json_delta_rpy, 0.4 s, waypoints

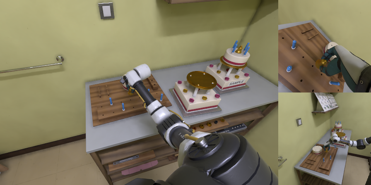R 570 -438 124, 0 0 -100, 98 -18 0, 19, tips 15 28 124, 24 65 125, 6 61 125, -10 40 60, -21 40 54. Base. Head -41 44. Camera 54 -59 717, 54 -47 -70, -66 -76 0

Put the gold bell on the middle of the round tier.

{"arm": {"position": {"x": 6.8, "y": -36.4, "z": 47.0}, "rotation": {"roll": 0.1, "pitch": 0.0, "yaw": -3.4}, "grip": 0.04, "thumb": {"thumb_x": 0.3, "thumb_y": 10.9, "thumb_z": -3.1}, "index": {"index_x": -0.8, "index_y": -5.3, "index_z": -1.3}, "middle": {"middle_x": -0.2, "middle_y": -5.0, "middle_z": -2.2}, "ring": {"ring_x": 0.0, "ring_y": 0.5, "ring_z": -2.8}, "little": {"little_x": 0.0, "little_y": 0.7, "little_z": -2.3}}, "base": {"forward": -0.1, "left": -0.1, "turn_left": 0.0}, "head": {"pan": 0.1, "tilt": 0.0}}
